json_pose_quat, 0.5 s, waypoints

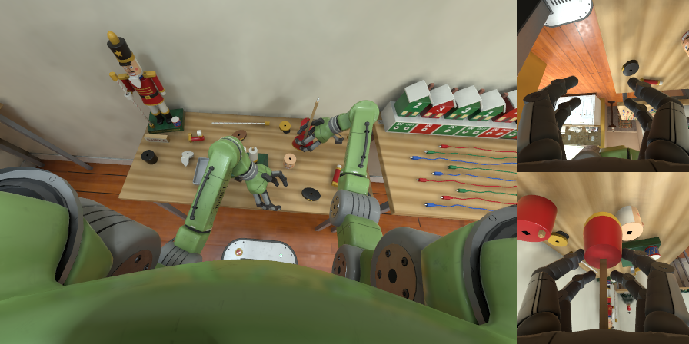R 573 -136 134, 16 59 -80, -97 25 -1, 48, tips 19 -31 147, 18 33 147, -18 19 144, -18 -20 145. L 312 -42 162, -15 -60 -79, 97 -24 0, 72, tips 19 44 146, 18 -44 147, -18 -43 147, -18 44 147. Base. Camera 94 4 797, 43 3 -90, 8 -100 0
{"right": {"position": [0.573, -0.136, 0.134], "rotation": [0.255, -0.583, 0.747, 0.193], "gripper": 0.048, "thumb": [0.019, -0.031, 0.147], "index": [0.018, 0.033, 0.147], "middle": [-0.018, 0.019, 0.144], "ring": [-0.018, -0.020, 0.145]}, "left": {"position": [0.312, -0.042, 0.162], "rotation": [0.202, 0.744, 0.583, -0.258], "gripper": 0.072, "thumb": [0.019, 0.044, 0.146], "index": [0.018, -0.044, 0.147], "middle": [-0.018, -0.043, 0.147], "ring": [-0.018, 0.044, 0.147]}, "base": [0.000, 0.000, 0.000]}

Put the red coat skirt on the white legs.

{"right": {"position": [0.534, -0.020, 0.215], "rotation": [0.241, -0.635, 0.702, 0.216], "gripper": 0.033, "thumb": [0.019, -0.023, 0.145], "index": [0.018, 0.021, 0.145], "middle": [-0.018, 0.022, 0.145], "ring": [-0.018, -0.023, 0.145]}, "left": {"position": [0.312, -0.042, 0.161], "index": [0.018, -0.045, 0.147], "middle": [-0.018, -0.044, 0.147]}}
